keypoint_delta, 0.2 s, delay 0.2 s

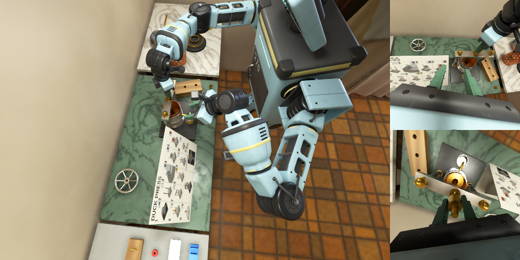R -137 723 489, 1 100 0, 49 0 -87, 30. L -21 603 320, -62 75 23, 35 0 94, 42. Base. Camera 1801, 0 93 37, 100 0 0

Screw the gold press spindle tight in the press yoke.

R500501499542499500458499504 L500500500 B500500500
